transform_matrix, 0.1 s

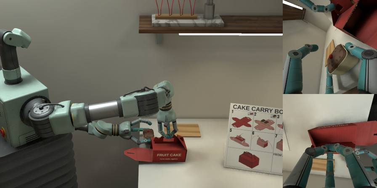R 601 -287 123, 8 -11 -99, -30 95 -13, 0, tips 0 -7 147, 6 1 145, -8 5 147. L 602 -136 67, 81 -59 -7, -54 -68 -50, 83, tips 0 53 147, 37 -22 146, -45 -27 147. Base. Camera -366 -1282 1102, 55 68 -48, 78 -63 0
right matrix: -0.952 -0.296 0.077 0.601 -0.303 0.946 -0.113 -0.287 -0.040 -0.131 -0.991 0.123; gripper: 0.000; thumb: 0.000 -0.007 0.147; index: 0.006 0.001 0.145; middle: -0.008 0.005 0.147
left matrix: -0.244 -0.538 0.807 0.602 -0.441 -0.679 -0.586 -0.136 0.864 -0.499 -0.072 0.067; gripper: 0.083; thumb: 0.000 0.053 0.147; index: 0.037 -0.022 0.146; middle: -0.045 -0.027 0.147
base: 0.000 0.000 0.000

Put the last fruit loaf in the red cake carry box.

right matrix: -0.950 -0.292 0.110 0.594 -0.300 0.952 -0.061 -0.295 -0.087 -0.091 -0.992 0.121; gripper: 0.012; thumb: 0.000 0.009 0.137; index: -0.013 -0.008 0.131; middle: 0.014 -0.009 0.130
left matrix: -0.244 -0.538 0.807 0.606 -0.442 -0.679 -0.586 -0.136 0.864 -0.499 -0.072 0.061; gripper: 0.068; thumb: 0.000 0.048 0.147; middle: -0.039 -0.022 0.147
